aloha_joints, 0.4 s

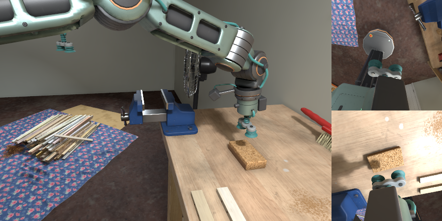R joints 107 26 -20 45 -14 -51 26, 654 -603 98, 9 -12 -99, -69 -72 2, 40. L joints 139 -9 64 89 54 -48 12, 451 -80 291, 0 0 -100, 0 -100 0, 40. Torso joints 738. Camera 107 -713 398, 73 53 -43, 59 -81 1
[2.418, -0.155, 1.112, 1.560, 0.950, -0.840, 0.218, 1.00, 1.870, 0.460, -0.357, 0.786, -0.246, -0.898, 0.448, 1.00, 0.738]

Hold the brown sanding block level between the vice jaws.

[2.419, -0.153, 1.113, 1.563, 0.950, -0.839, 0.219, 1.00, 1.716, 0.511, -0.263, 0.629, -0.253, -0.908, 0.440, 1.00, 0.738]
